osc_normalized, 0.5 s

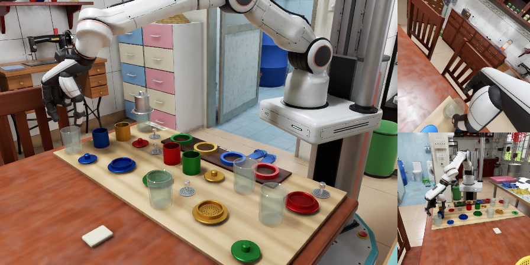R 870 -134 873, 1 0 -100, 62 -78 1, 43, tips 22 22 176, 21 111 178, 9 62 105, -14 57 94, -30 55 85. Camera 902 832 1189, -41 -83 -38, -90 44 -1

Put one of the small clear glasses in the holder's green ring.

[-0.027, 0.000, -0.050, 0.012, 0.027, 0.000, 0.36, 0.000, 0.000, 0.000, 0.000, 0.000, 0.000, 0.000, 0.000, 0.000, 0.000, 0.000, 0.000, 0.000, 0.000, 0.000]
